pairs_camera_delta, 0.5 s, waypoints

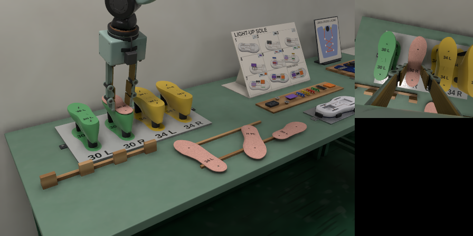R -191 -58 1088, -14 78 61, 81 -26 53, 49. Camera 570, 0 -89 -45

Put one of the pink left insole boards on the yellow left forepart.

position x=+6 y=-7 z=-7 rotation rx=+0.9 ry=+0.7 rz=-0.2 grip=+21
